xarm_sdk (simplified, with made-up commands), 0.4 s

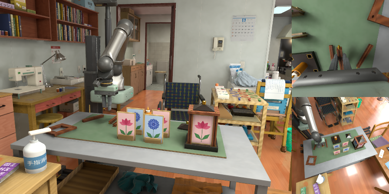R 203 -510 101, 0 7 -100, -100 3 0, 15. Base. Camera 660 -1552 395, -23 95 -20, 97 24 2
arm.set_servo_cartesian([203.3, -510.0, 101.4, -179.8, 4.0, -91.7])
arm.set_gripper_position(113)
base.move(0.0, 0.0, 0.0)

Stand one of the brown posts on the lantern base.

arm.set_servo_cartesian([261.9, -526.1, 140.0, -179.6, -12.7, -91.1])
arm.set_gripper_position(3)
base.move(0.1, 0.0, 0.0)
